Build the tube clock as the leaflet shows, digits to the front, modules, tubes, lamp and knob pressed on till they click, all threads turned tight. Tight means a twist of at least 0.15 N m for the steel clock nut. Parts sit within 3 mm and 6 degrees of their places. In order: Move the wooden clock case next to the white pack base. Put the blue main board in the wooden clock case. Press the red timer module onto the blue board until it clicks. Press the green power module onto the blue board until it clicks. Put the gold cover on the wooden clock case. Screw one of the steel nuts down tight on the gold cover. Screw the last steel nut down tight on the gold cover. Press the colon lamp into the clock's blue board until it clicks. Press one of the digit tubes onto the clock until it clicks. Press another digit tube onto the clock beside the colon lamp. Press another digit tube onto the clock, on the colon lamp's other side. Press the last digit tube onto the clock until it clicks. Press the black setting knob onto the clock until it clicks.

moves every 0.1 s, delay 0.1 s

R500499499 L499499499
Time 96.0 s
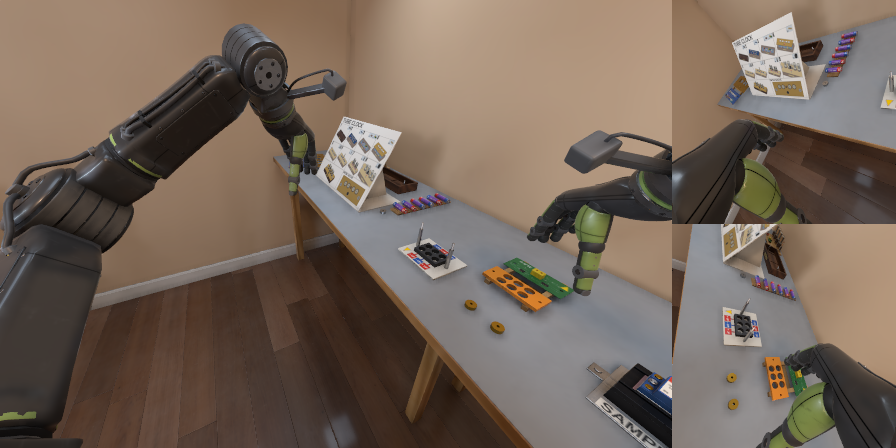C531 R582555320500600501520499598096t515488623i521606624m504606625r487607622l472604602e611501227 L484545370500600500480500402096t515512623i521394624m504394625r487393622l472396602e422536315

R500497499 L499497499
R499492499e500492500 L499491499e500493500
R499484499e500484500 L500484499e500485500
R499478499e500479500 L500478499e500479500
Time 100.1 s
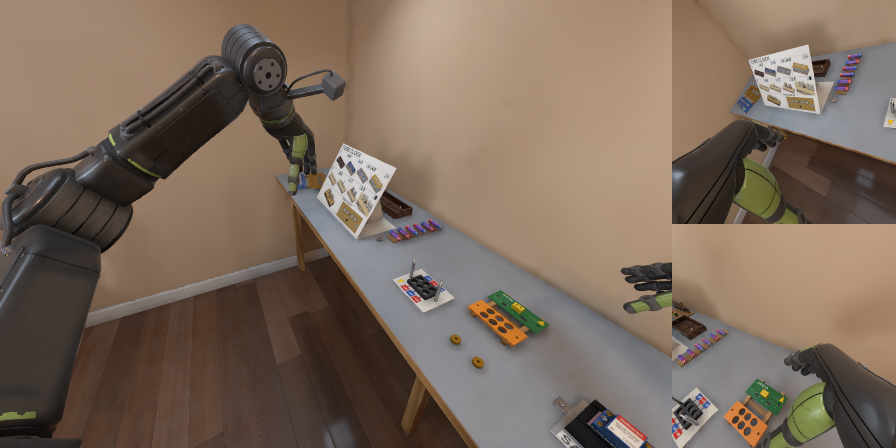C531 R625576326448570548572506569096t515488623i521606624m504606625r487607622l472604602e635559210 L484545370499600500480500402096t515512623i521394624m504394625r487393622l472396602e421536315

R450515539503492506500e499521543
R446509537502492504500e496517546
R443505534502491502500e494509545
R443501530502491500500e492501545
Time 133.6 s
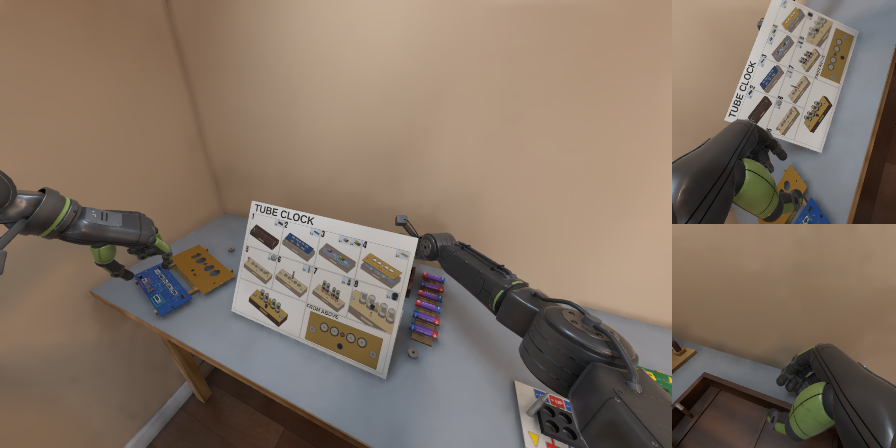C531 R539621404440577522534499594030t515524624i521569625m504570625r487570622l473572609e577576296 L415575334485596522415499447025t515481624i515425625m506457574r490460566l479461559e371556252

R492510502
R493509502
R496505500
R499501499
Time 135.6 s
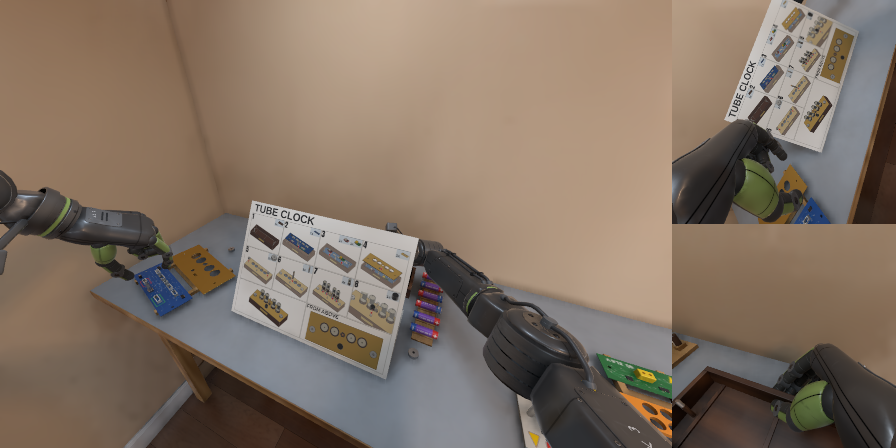C531 R535627405440577522534499594004t515537624i521555626m504555624r488554622l473553609e567578297 L415575334485596521415499447025t515481624i515425625m506457574r490460566l479461559e371556252

Rt503528487i499485493l500499500
hold
Ri499484493m501493497
hold
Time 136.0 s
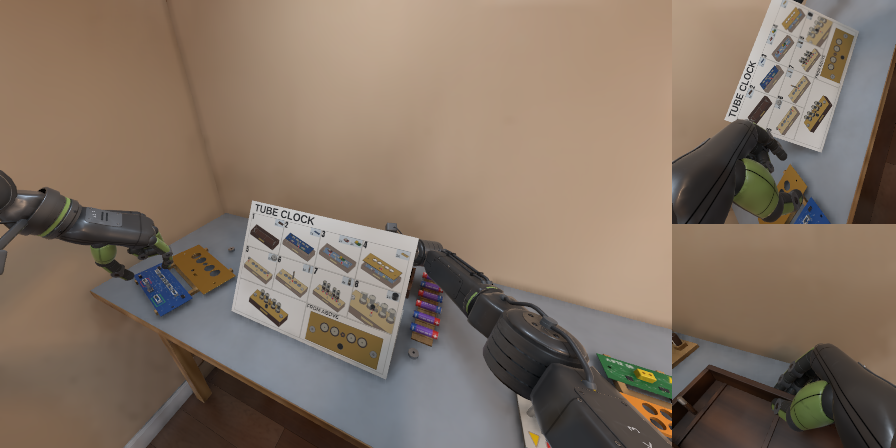C531 R535627405440577522534499594002t515538624i520555625m503555624r487554622l472552609e567578297 L415575334485596522415499447025t515481624i515425625m506457574r490460566l479461559e371556252

R500499498
R500493498
R500485498
R501479499
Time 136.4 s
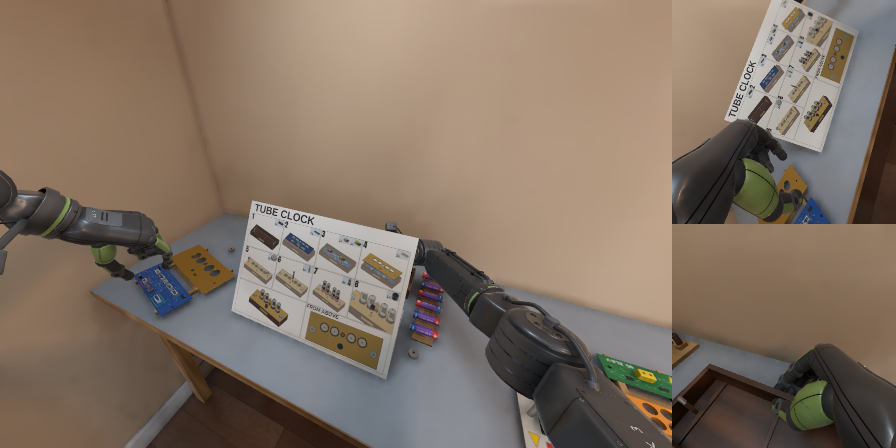C531 R534626405441577522534499594002t515538624i521555625m504555625r487554622l472552609e568578297 L415575334485596521415499447025t515481624i515425625m506457574r490460566l479461559e371556252

R501479498
R501480498
R501481498e506488502
R501488498
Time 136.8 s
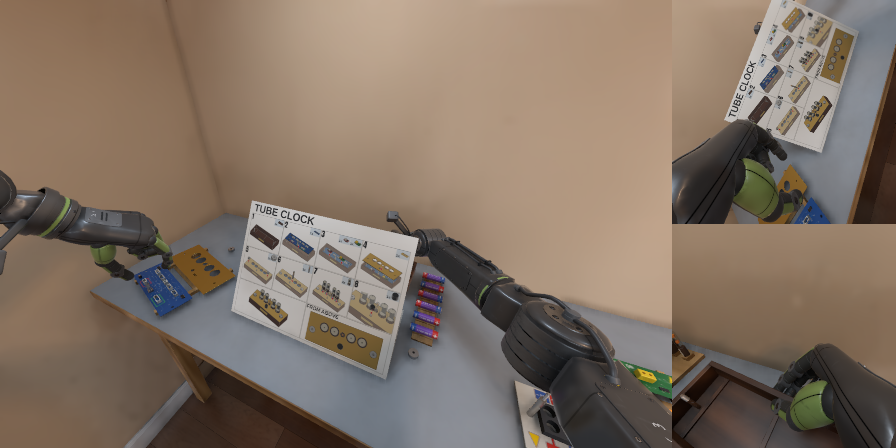C531 R534618405440577522534499594003t515537624i521555625m504555625r487553622l473552609e572574297 L415575334485596522415499447025t515481624i515425625m506457574r490460566l479461559e371556252

hold
hold
hold
hold
Ri499485494r501495498
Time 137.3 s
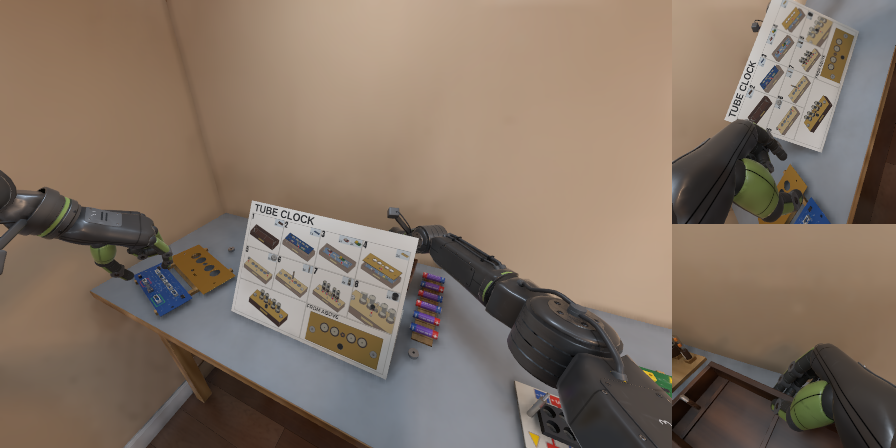C531 R534616405440577522534499594003t515537624i521555625m504555625r487553622l473552609e573572297 L415575334485596521415499447025t515481624i515425625m506457574r490460566l479461559e371556252

R500498498499500500500
hold
R501497498
hold
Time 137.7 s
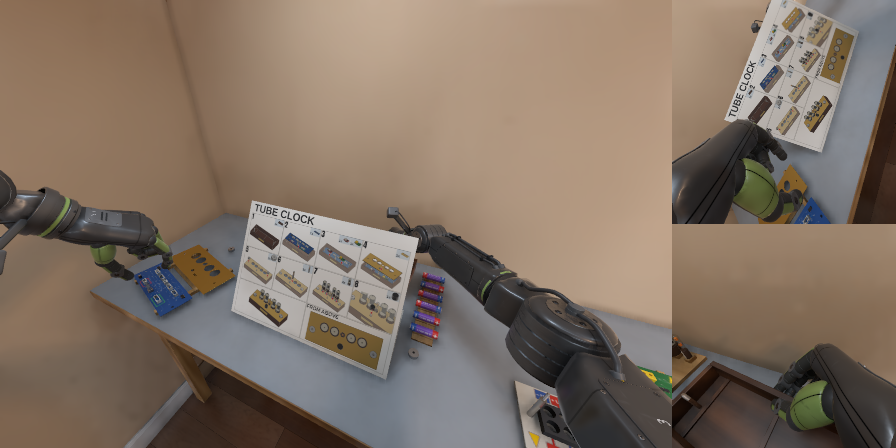C531 R534616405440577522534500594003t515537624i520555625m504554624r488553622l473552609e573572297 L415575334485596521415499447025t515481624i515425625m506457574r490460566l479461559e371556252

hold
R509492494
R518487490
R526488486
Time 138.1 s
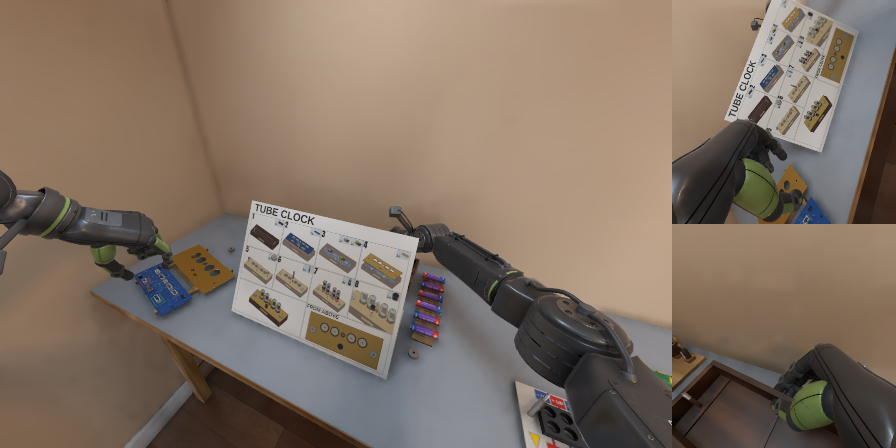C531 R537614404441577522534500594003t515537624i520555625m504554624r488553622l473552609e576571297 L415575334485597521415499447025t515481624i515425625m506457574r490460566l479461559e371556251

R531494483
R539497480
R544498478e540499479
R547498476e539498477
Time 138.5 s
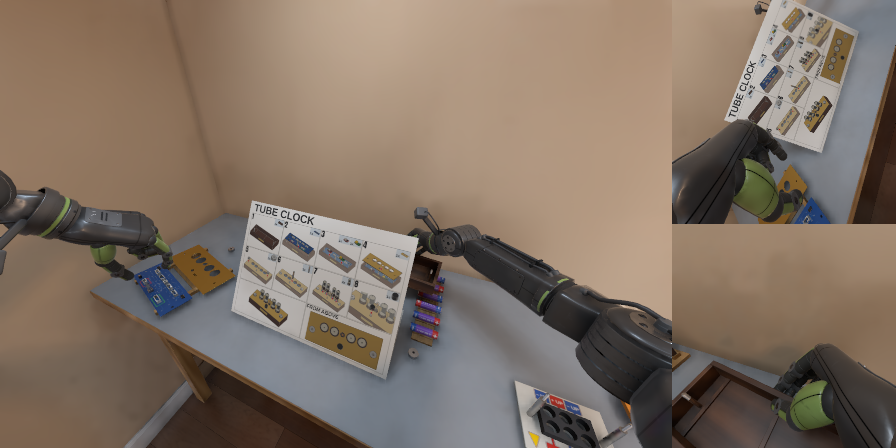C531 R551612397441578522534499594003t515537624i520555625m504554624r488553622l473552609e592570291 L415575334485596522415499447025t515481624i515425625m506457574r490460566l479461559e371556252

R548498475e536500476
R546498474e534500472
R545498472
R544498470499500501500
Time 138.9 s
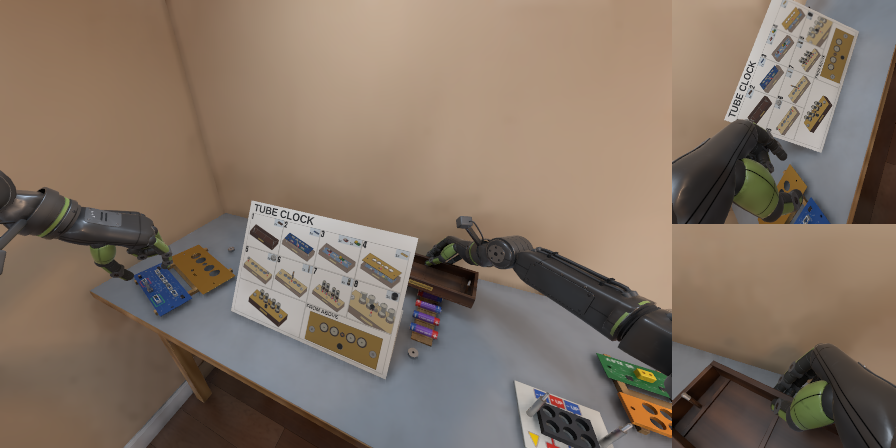C531 R572612386441577522534499594003t515537624i520555625m504554624r488553622l473552609e608570280 L415575334485596521415499447025t515481624i515425625m506457574r490460566l479461559e370556252

R542499468499499501500
R540500466498498501500
R539500464498497502500
R536500462498497502500
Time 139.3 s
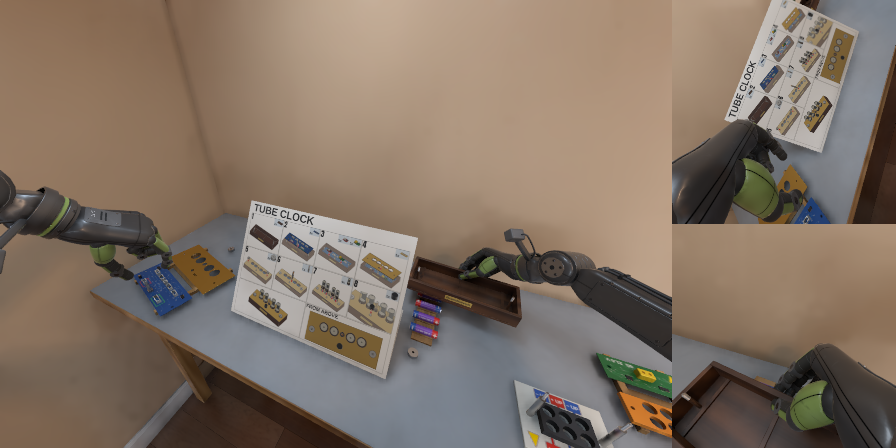C531 R590612373440577520533501595003t515537624i520555625m504554624r488553622l473552609e621571266 L415574334485596522415499447025t515481624i515425625m506457574r490460566l479461559e370556252

R534500460497497501500e518498466
R533500459497497501500e516497467
R532501460498497501500e514497467
R529502464498497501500e510499471
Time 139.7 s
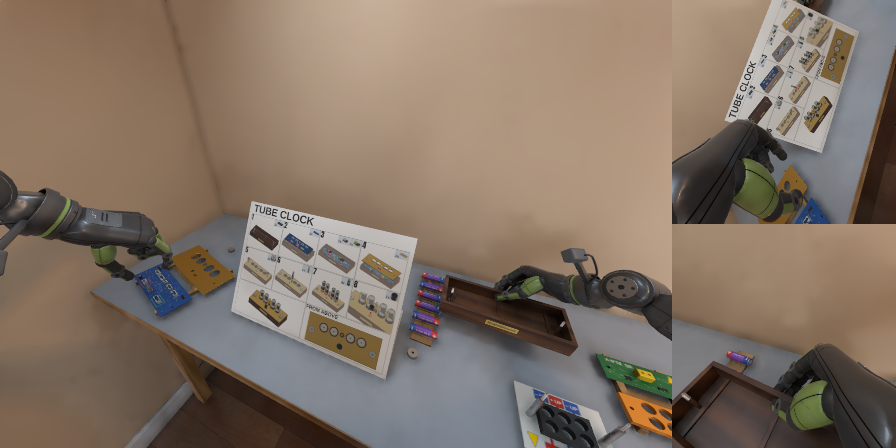C531 R605614355438577515529504596003t515537624i520555625m504554624r488553622l473552609e629571250 L415575334485596522415499447025t515481624i515425625m506457574r490460566l479461559e370556252

R524501471498497502500e507497479
R516506480e504500486
R510512487
R505516494
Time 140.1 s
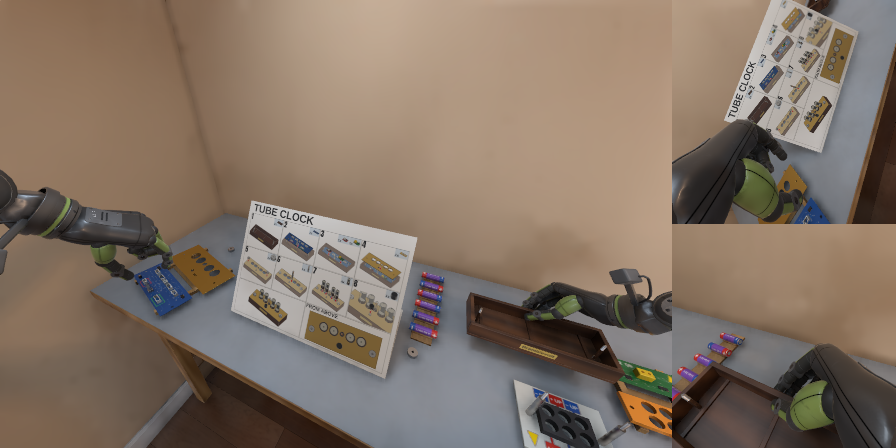C531 R614616344436576512525506597003t515537624i520555625m504554624r488553622l473552609e633571240 L415574334485596522415498447025t515481624i515425625m506457574r490460566l479461559e370556252

R502517498499500500500
R499511499
hold
hold
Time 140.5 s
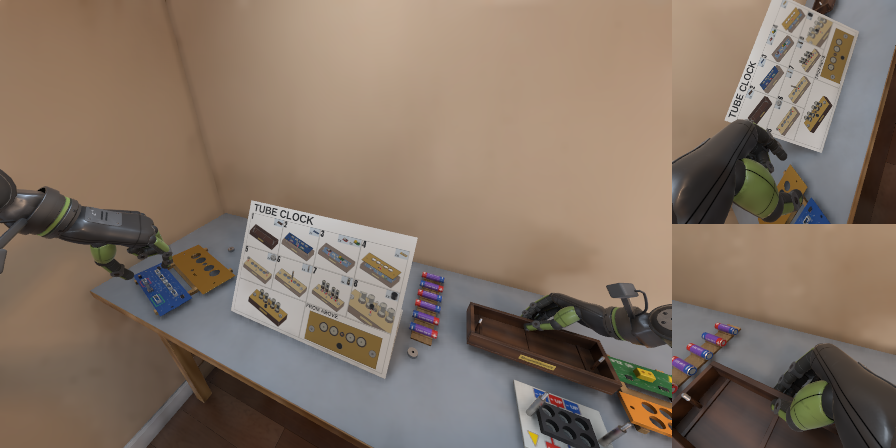C531 R615622343436576511525507597003t515537624i520555625m504554624r488553622l473552609e632573240 L415574334485596522415498447025t515481624i515425625m506457574r490460566l479461559e370556252

hold
hold
hold
R500498501
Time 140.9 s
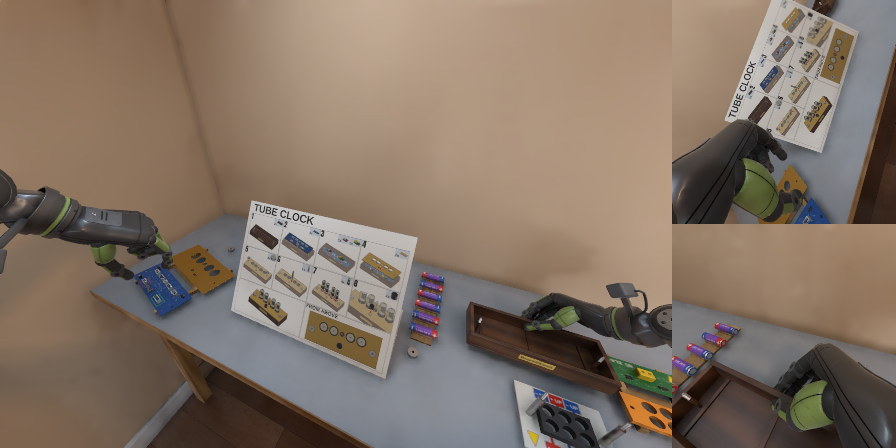C531 R615622343436576511525507597003t515537624i520555625m504554624r488553622l473552609e632573240 L415574334485596522415498447025t515481624i515425625m506457574r490460566l479461559e370556252

hold
hold
hold
R500500499
R500502499
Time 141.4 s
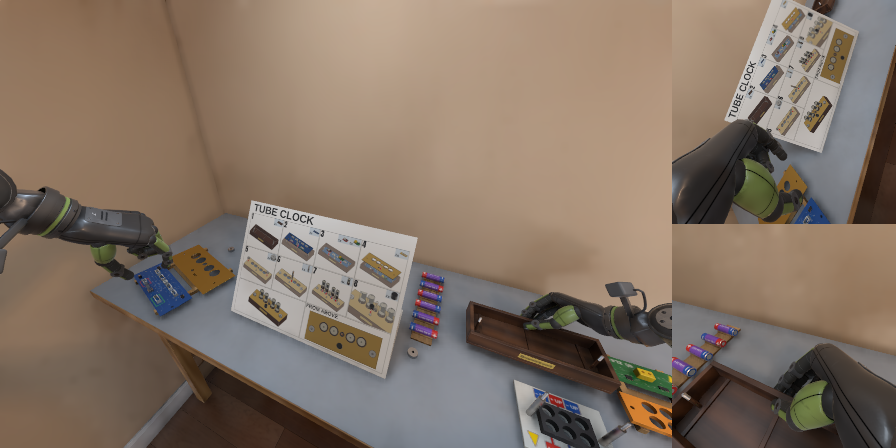C531 R615622344436576511525507597003t515537624i520555625m504554624r488553622l473552609e632573240 L415574334485596522415498447025t515481624i515425625m506457574r490460566l479461559e370556252

R499504500
R499504500500499500500
R500504500
R500504499
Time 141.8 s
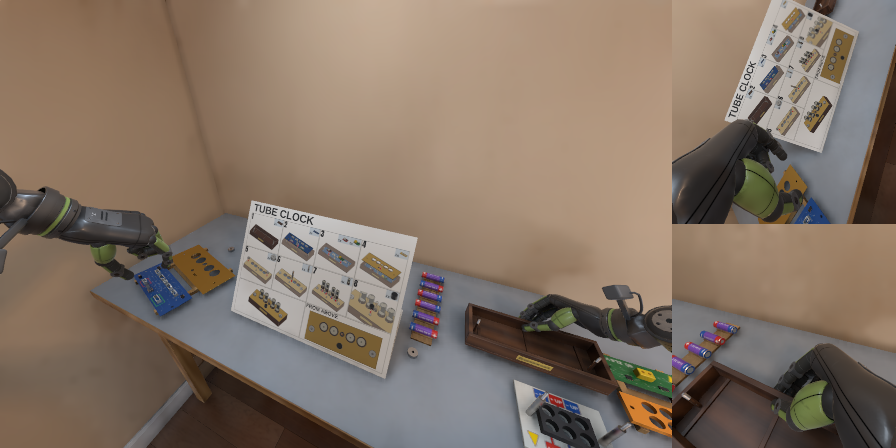C531 R615624344436576511525507597003t515537624i520555625m504554624r488553622l473552609e632574241 L415574334485596522415498447025t515481624i515425625m506457574r490460566l479461559e370556252

R500504499
R500503499
R500503500
R500504500
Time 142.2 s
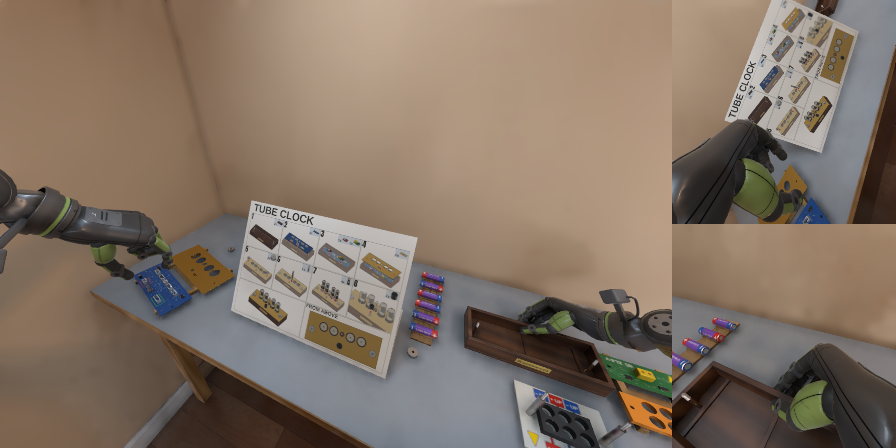C531 R615626344436576511524507597003t515537624i520555625m504554624r488553622l473552609e631575241 L415574334485596522415498447025t515481624i515425625m506457574r490460566l479461559e370556252

R500498499t502527488m501495498
hold
hold
hold
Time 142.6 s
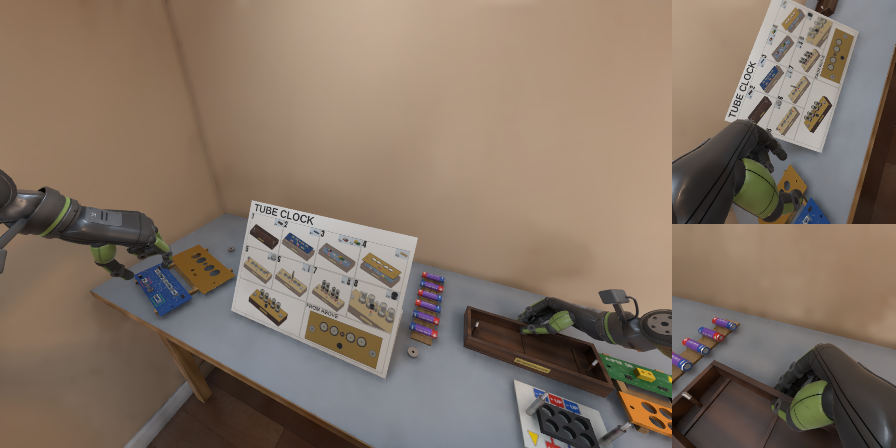C531 R615626344436576511524507597003t515537624i520555625m504554624r488552622l473552609e631575241 L415574334485596522415498447025t515481624i515425625m506457574r490460566l479461559e370556252

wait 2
Ri500486494
R500499499t501513496i500493498m500497499r500498499
Rt500499500i500501500m500501500r500501500
Rt500498500i499503500m500503500r500503500l500503500
Rt500496500i499505500m500505500r500505500l500505500
